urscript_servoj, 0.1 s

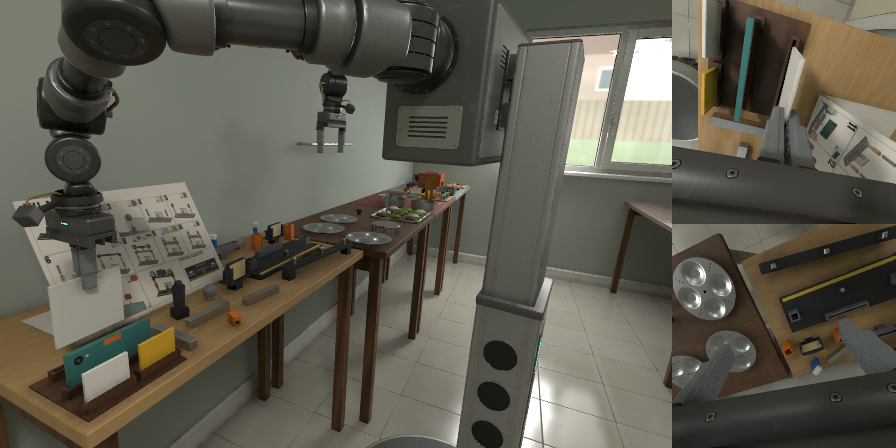R joints 116 30 -116 99 -75 20 156, 544 -250 369, 0 0 -100, 0 100 0, 110. L joints 92 62 -121 81 -61 5 29, 480 561 155, 1 0 -100, 99 17 1, 3. Torso joints 853. Camera -200 828 417, 54 -81 -23, -83 -56 4
servoj([2.0251, 0.5211, -2.0168, 1.7201, -1.3067, 0.3563, 2.7286]) # right
rq_move(0) # right
servoj([1.6046, 1.0895, -2.1107, 1.4093, -1.0586, 0.0933, 0.5091]) # left
rq_move(249) # left
set_torso([0.853])

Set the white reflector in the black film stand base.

servoj([2.0194, 0.5213, -2.0186, 1.7190, -1.3029, 0.3513, 2.7282]) # right
servoj([1.6712, 1.0917, -2.0745, 1.4864, -1.1580, 0.0839, 0.6904]) # left
rq_move(255) # left
set_torso([0.856])
